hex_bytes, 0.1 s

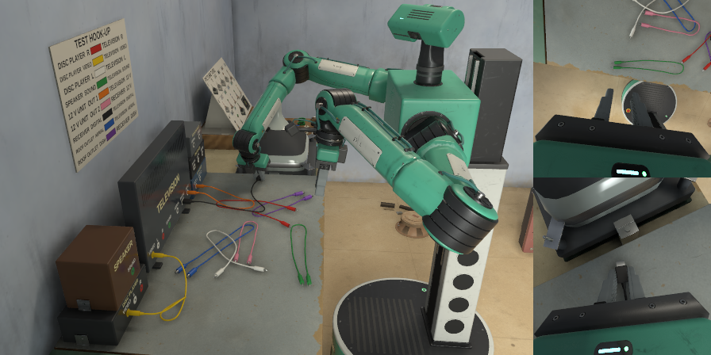R -44 793 1616, 19 86 47, 93 0 -38, 19. L 118 535 1025, -14 99 1, 11 0 99, 30. Base. Camera 809, -1 44 90, 100 2 0

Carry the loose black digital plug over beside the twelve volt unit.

8437E574C8387FF79DFFF808802803800800800B97800800800
